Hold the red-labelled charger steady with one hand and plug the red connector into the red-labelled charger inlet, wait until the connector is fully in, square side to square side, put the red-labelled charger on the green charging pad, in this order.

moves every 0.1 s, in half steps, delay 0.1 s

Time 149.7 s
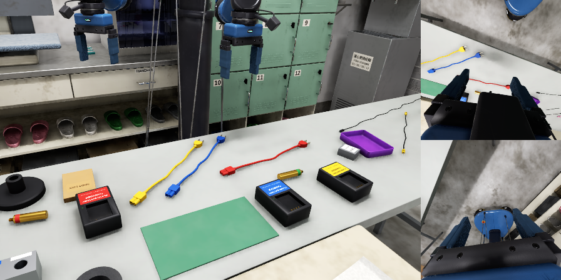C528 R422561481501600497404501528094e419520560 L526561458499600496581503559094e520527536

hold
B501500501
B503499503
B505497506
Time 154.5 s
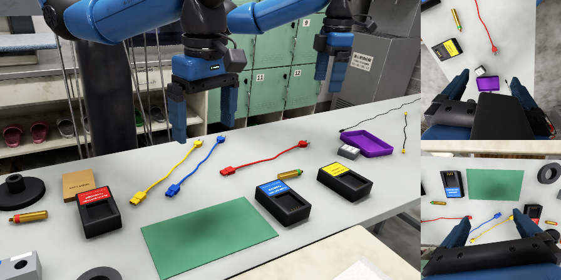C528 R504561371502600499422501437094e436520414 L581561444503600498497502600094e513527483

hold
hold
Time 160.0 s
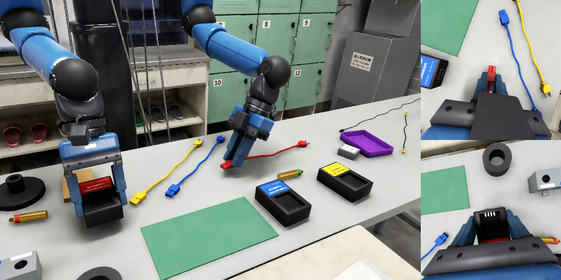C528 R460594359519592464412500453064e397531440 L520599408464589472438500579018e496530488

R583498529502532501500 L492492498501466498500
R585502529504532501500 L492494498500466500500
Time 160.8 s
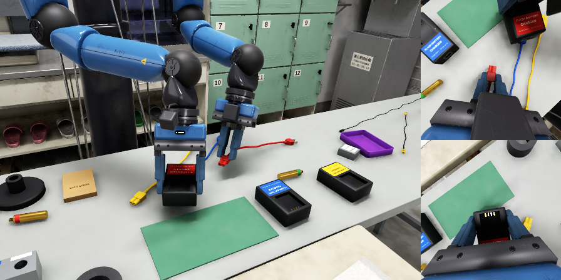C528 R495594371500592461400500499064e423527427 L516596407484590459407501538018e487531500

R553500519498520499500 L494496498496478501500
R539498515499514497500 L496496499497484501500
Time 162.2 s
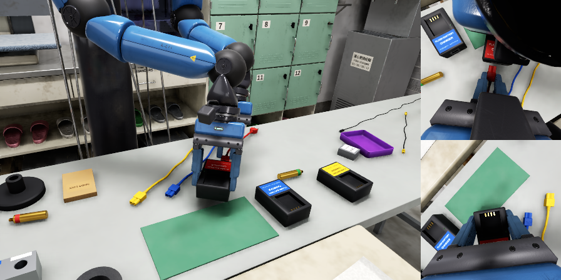C528 R509594376493591460402500518064e440521424 L516595404492588454402500518018e487531502

R497500501 L504498493
R497500503 L504498493
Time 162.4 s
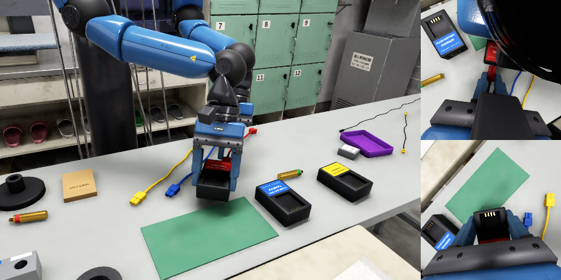C528 R509594376493591460402500518064e440521424 L517595403492588454402500518018e487531501

L504500495498500499500
R501498503502500501500
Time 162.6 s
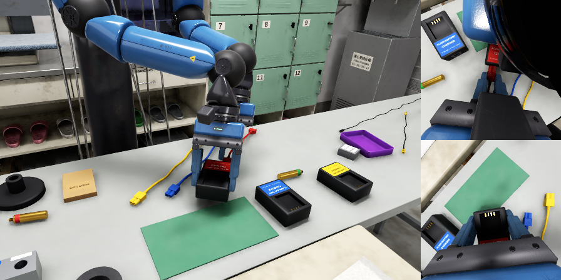C528 R509594376493591460402500518064e440521424 L517595402491588454402500518018e488531500

hold
hold
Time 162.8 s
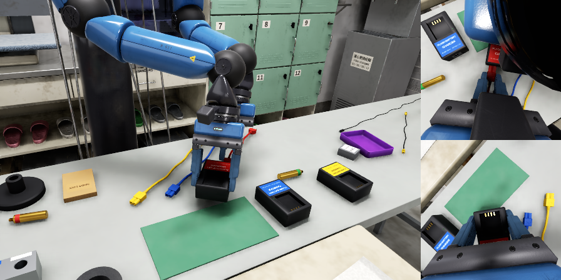C528 R509594376492591460402500518064e440521424 L518595402492588454402500518018e488531500

L499498504500500500500
R501498503501500498500 L497498510
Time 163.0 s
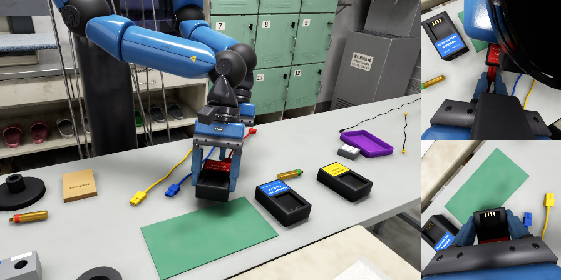C528 R509594376492591460402500518064e440521424 L518595402492588454402500518018e488531500

R500498500 L491500510
L485500508
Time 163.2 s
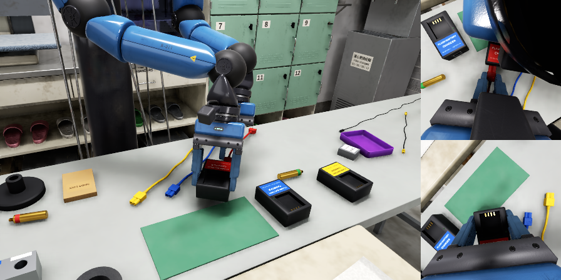C528 R509594376492592460402500518064e440521424 L518594402492588454402500518018e487531501

L484500505
L489498501
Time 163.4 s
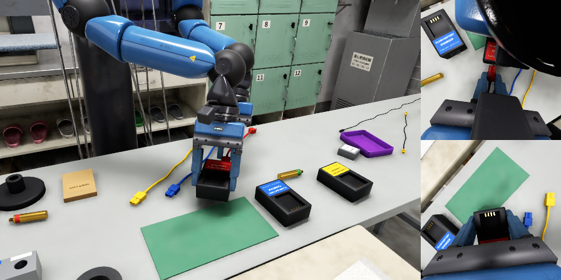C528 R509594376493591460402500518064e440521424 L516595404492588454402500518018e487531502

L494498498
hold
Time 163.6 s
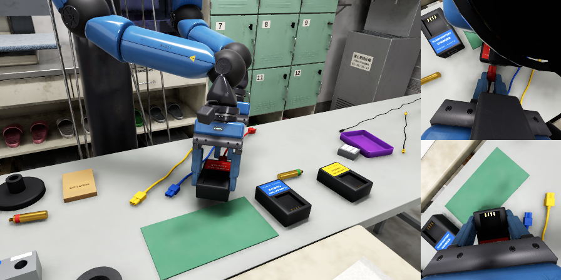C528 R509594376493591460402500518064e440521424 L515595404492588454402500518018e486531503

hold
hold
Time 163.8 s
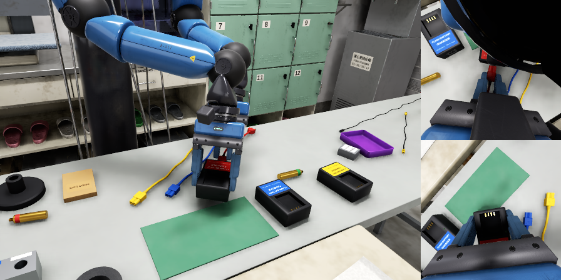C528 R509594376493591460402500518064e440521424 L514595404492588454402500518018e486531503

L499500497
L499500496
L498498493
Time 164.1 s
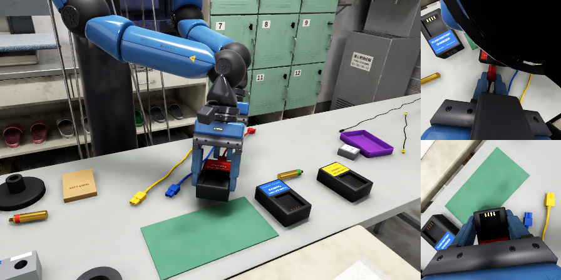C528 R509594376493591460402500518064e440521424 L514595403492588454402500518018e487531503

L499498491
L499500491
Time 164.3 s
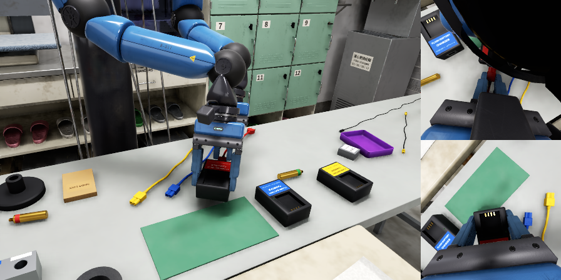C528 R509594376493591460402500518064e440521424 L514595403492588454402500518018e487531502

R501500503 L497498491
R501500504 L498498493
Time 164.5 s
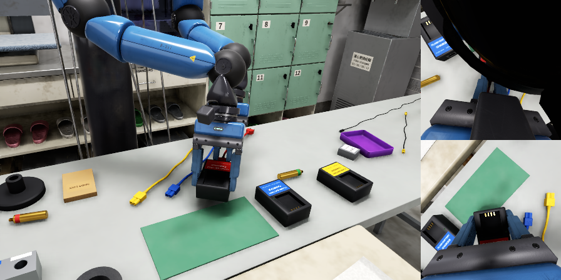C528 R509594376493591460402500518064e440521424 L514595402492588454402500518018e487531501

hold
hold
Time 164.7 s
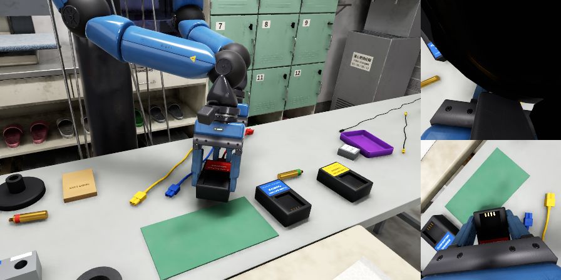C528 R509594376493591460402500518064e440521424 L514595401492589454402500518018e487531501

R500498506 L498496493
R501498509504500501500 L499496491496500501500
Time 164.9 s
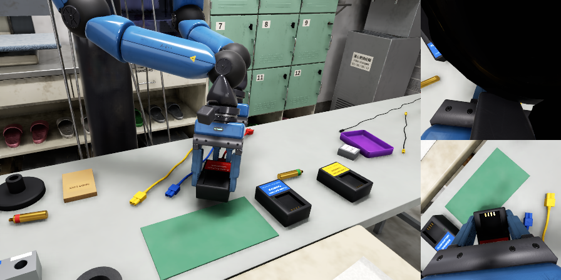C528 R509594376493591460402500518064e440521424 L514595401492589454402500518018e487531501

L497496489
R501500509504498499500 L498496487496500501500
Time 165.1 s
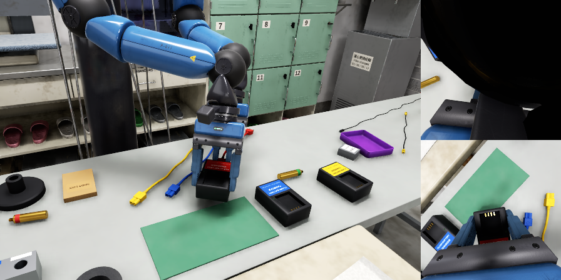C528 R509594376493591460402500518064e440521424 L514595401492589454402500518018e488531501

R503500511 L497496484
R501500515504500499500 L497496482494500500500
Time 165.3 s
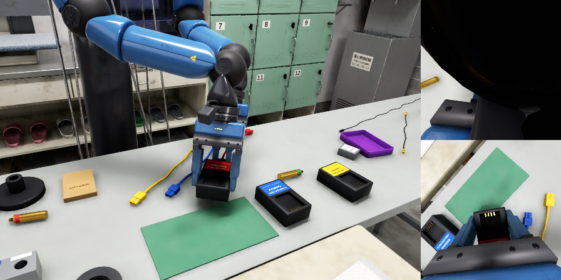C528 R509594376493591460402500518064e440521424 L514595401491588454402500518018e488531501

R503498518507500498500 L498494480
R505498518 L499492477491500501500
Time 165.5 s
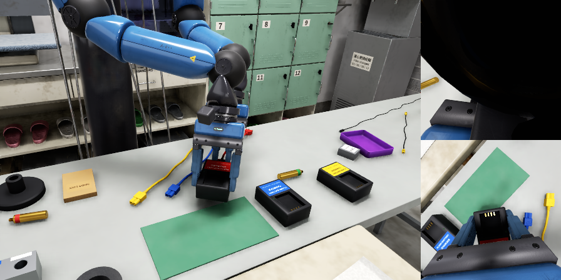C528 R509594376493591460402500518064e440521424 L514595400492588454402500518018e488531500

hold
L498494480
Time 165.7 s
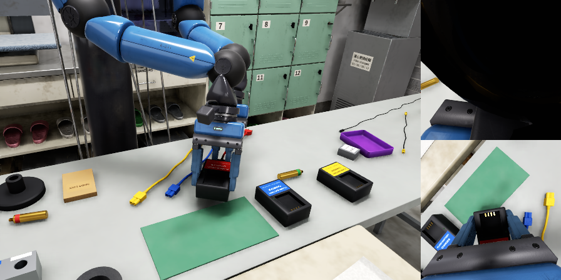C528 R509594376493592460402500518064e440521424 L513595400491588454402500518018e488531500

hold
hold
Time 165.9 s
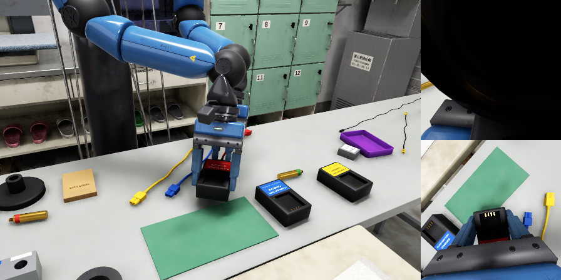C528 R509594376493591460402500518064e440521424 L513595400491588454402500518018e488531500

R503500511504500499500 L500494487494500500500
R502498507 L501496492496500499500
R501498503502500501500 L500496494498500499500
R500500500500500500500 L501498498500500500500
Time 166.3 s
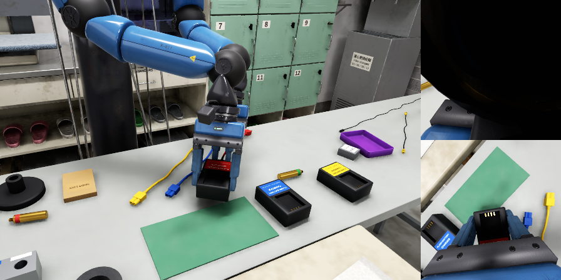C528 R509594376493592460402500518064e440521424 L514595400492588454402500518018e488531500

R499500497498500499500 L502500501
L501500503500500500500
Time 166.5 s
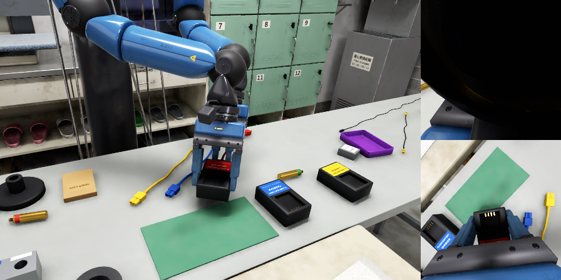C528 R509594376493592460402500518064e440521424 L514595399492588454402500518018e488531499

R499498497
hold
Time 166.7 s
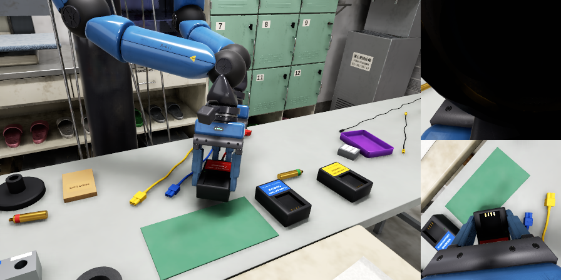C528 R509594376493591460402500518064e440521424 L514595399491588454402500518018e488531499

hold
R498500499 L499498502
R498500499500500500500 L499500502500500500515
hold
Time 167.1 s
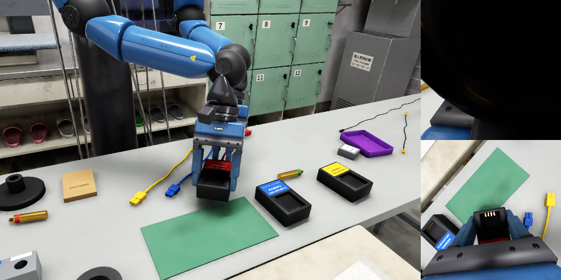C528 R509594376493591460402500518064e440521424 L514595399492588454402500518018e488531499

hold
L500498500
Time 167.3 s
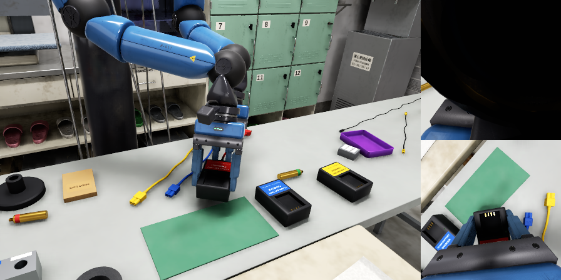C528 R509594376493591460402500518064e440521424 L514595399491588454402500518018e488531499

R499498502
hold
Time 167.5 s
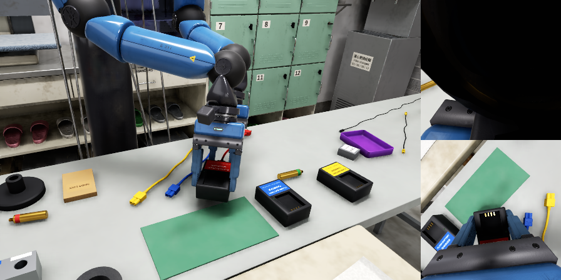C528 R509594376493591460402500518064e440521424 L514595399491588454402500518033e488531499

L499498502
L500490506
